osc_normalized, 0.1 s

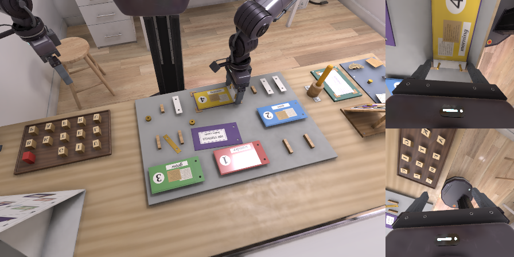R 350 -284 184, 0 0 -100, -76 -65 0, 110. L 326 280 32, 0 0 -100, -98 -22 0, 91. Base. Camera 871 122 629, -54 0 -84, 3 100 -2

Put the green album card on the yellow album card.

[0.000, 0.000, 0.000, 0.000, 0.000, 0.000, -1.00, 0.002, 0.005, 0.039, 0.000, 0.000, 0.000, -0.75, 0.000, 0.000, 0.000]
